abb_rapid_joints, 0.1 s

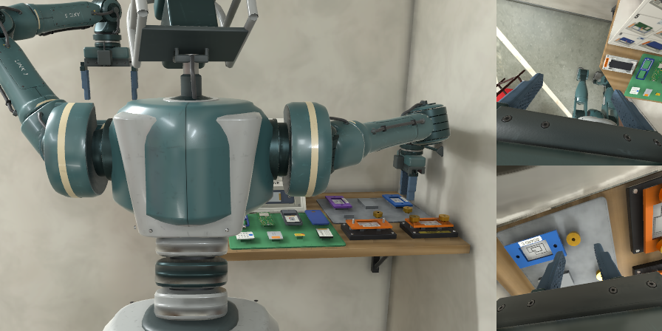R joints 105 67 -119 56 -76 82 -102, 472 -591 916, 0 1 -100, -100 3 0, 47. L joints 153 40 -127 92 -46 99 -141, 409 240 1206, 0 0 -100, 0 -100 0, 110. Torso joints 360. Base. Camera -809 -69 1312, 97 -4 -23, -4 -100 1
T_ROB_R: MoveAbsJ [105.4,66.7,-118.5,56.0,-76.3,81.8,-101.8], vmax, fine, tool0;
T_ROB_R: g_MoveTo 47.1;
T_ROB_L: MoveAbsJ [153.3,39.8,-127.4,91.5,-45.6,99.3,-140.6], vmax, fine, tool0;
T_ROB_L: g_MoveTo 110.0;
Set_torso [360.4];
Set_base [0.0,0.0,0.0];

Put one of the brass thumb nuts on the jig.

T_ROB_R: MoveAbsJ [103.5,64.0,-117.9,50.4,-75.3,81.9,-108.7], vmax, fine, tool0;
Set_base [0.0,0.1,0.0];
